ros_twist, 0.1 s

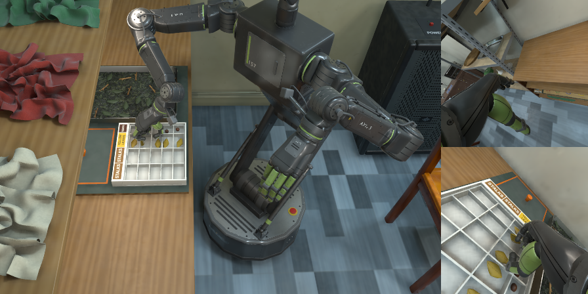R 458 -186 38, -5 3 -100, 86 -51 -6, 15, tips 17 26 106, 17 68 108, 6 43 74, -10 40 66, -22 39 59. L 463 376 384, 0 0 -100, -100 0 0, 96, tips 15 12 123, 21 -106 124, 4 -106 125, -13 -107 122, -28 -104 102. Base. Camera 1019 697 1231, -47 -44 -77, -72 69 5

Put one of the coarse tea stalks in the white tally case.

right_twist: {linear: {x: -0.015, y: 0.001, z: 0.036}, angular: {x: 0.00, y: 0.00, z: 0.00}}
right_gripper: {position: 0.015}
right_thumb: {thumb_x: 0.000, thumb_y: 0.000, thumb_z: 0.000}
right_index: {index_x: 0.000, index_y: 0.000, index_z: 0.000}
right_middle: {middle_x: 0.000, middle_y: 0.000, middle_z: 0.000}
right_ring: {ring_x: 0.000, ring_y: 0.000, ring_z: 0.000}
right_little: {little_x: 0.000, little_y: 0.000, little_z: 0.000}
left_twist: {linear: {x: 0.000, y: 0.000, z: 0.000}, angular: {x: 0.00, y: 0.00, z: 0.00}}
left_gripper: {position: 0.096}
left_thumb: {thumb_x: 0.000, thumb_y: 0.000, thumb_z: 0.000}
left_index: {index_x: 0.000, index_y: 0.000, index_z: 0.000}
left_middle: {middle_x: 0.000, middle_y: 0.000, middle_z: 0.000}
left_ring: {ring_x: 0.000, ring_y: 0.000, ring_z: 0.000}
left_little: {little_x: 0.000, little_y: 0.000, little_z: 0.000}
cmd_vel: {linear: {x: 0.000, y: 0.000}, angular: {z: 0.00}}
